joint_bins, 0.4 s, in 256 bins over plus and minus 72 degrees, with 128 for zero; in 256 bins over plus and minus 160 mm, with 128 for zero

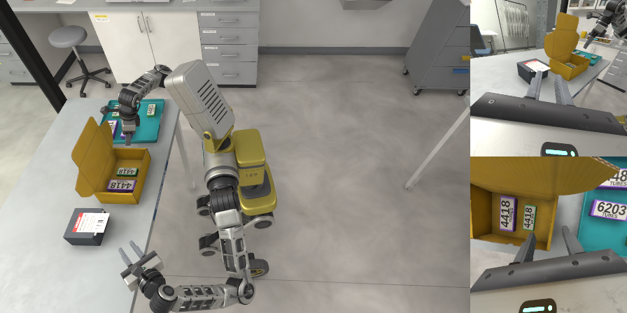R joints 112 43 -79 110 -81 100 58, 422 -148 153, 31 4 -95, 19 -98 2, 52. L joints -10 53 48 114 128 -72 -51, 372 343 161, 58 -81 -8, -82 -56 -13, 26. Torso joints 269. Base. Camera 63 729 1049, -7 -62 -78, -99 13 -2

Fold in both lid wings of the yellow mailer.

125 139 133 126 133 129 95 121 176 141 69 104 147 118 97 59 128 128 128 128
